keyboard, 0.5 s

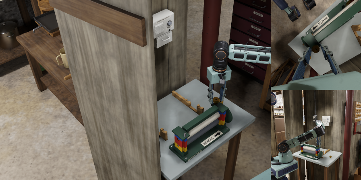R 303 1165 1248, 0 100 0, -97 0 -24, 43. Base. Camera 2114, -5 65 75, 100 8 0

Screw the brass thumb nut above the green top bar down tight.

> a1 q31 x42
